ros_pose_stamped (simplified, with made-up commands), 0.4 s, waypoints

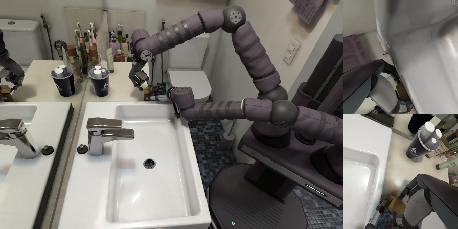R 263 -708 78, -22 48 -85, 19 -83 -52, 17, tips 16 15 139, 14 57 140, 7 37 65, -10 36 58, -23 36 51. L 249 -691 47, 30 -87 -39, 95 22 24, 43, tips 16 -7 140, 23 -66 141, 7 -65 142, -9 -36 57, -23 -35 52. Camera 920 -122 741, -62 -40 -68, -61 78 10
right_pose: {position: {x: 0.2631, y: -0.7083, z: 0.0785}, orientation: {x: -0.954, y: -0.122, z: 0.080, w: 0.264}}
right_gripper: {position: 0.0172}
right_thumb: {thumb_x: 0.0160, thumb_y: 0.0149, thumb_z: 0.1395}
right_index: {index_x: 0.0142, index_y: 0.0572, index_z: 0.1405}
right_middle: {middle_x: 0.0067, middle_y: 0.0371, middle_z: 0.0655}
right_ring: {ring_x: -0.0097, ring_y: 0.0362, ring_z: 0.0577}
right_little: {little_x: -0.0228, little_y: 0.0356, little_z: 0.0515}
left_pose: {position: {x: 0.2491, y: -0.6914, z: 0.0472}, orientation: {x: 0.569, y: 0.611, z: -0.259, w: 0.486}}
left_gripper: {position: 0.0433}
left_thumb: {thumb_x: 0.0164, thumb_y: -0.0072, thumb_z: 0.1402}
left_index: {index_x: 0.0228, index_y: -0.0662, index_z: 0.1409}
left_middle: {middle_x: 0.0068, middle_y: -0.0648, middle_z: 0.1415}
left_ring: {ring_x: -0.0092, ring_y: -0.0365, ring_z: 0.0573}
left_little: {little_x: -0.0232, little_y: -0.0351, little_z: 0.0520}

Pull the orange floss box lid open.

right_pose: {position: {x: 0.2627, y: -0.7095, z: 0.0789}, orientation: {x: -0.953, y: -0.120, z: 0.079, w: 0.265}}
right_gripper: {position: 0.0023}
right_thumb: {thumb_x: 0.0123, thumb_y: 0.0509, thumb_z: 0.1295}
right_index: {index_x: 0.0209, index_y: 0.0206, index_z: 0.1199}
right_middle: {middle_x: 0.0068, middle_y: 0.0363, middle_z: 0.0662}
right_ring: {ring_x: -0.0098, ring_y: 0.0363, ring_z: 0.0578}
right_little: {little_x: -0.0228, little_y: 0.0356, little_z: 0.0514}
left_pose: {position: {x: 0.2488, y: -0.6909, z: 0.0401}, orientation: {x: 0.573, y: 0.610, z: -0.256, w: 0.484}}
left_gripper: {position: 0.0283}
left_thumb: {thumb_x: 0.0165, thumb_y: -0.0452, thumb_z: 0.1322}
left_index: {index_x: 0.0208, index_y: -0.0462, index_z: 0.1339}
left_middle: {middle_x: 0.0058, middle_y: -0.0425, middle_z: 0.1308}
left_ring: {ring_x: -0.0090, ring_y: -0.0358, ring_z: 0.0578}
left_little: {little_x: -0.0232, little_y: -0.0360, little_z: 0.0520}
